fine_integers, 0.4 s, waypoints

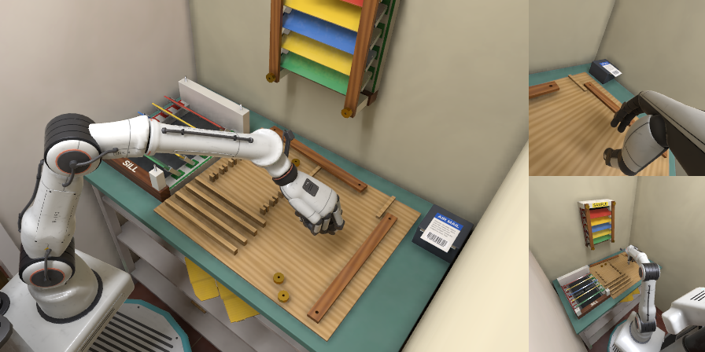R 480 -537 91, 10 -2 -99, -1 -100 2, 46, tips 21 33 176, 33 100 178, 9 100 178, -14 57 93, -30 55 85. Base. Camera -261 -710 1034, 64 28 -72, 42 -91 2
47999,-53721,9120,31210,-101,1625,4640,2089,3251,17642,3332,10042,17794,915,9999,17770,-1388,5709,9349,-2993,5533,8474,0,0,0

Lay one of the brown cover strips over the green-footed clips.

45400,-67329,6928,31183,-3755,-59,4636,2097,3233,17644,3330,10047,17792,912,9980,17744,-1393,5714,9368,-2947,5537,8472,-10,-3,0
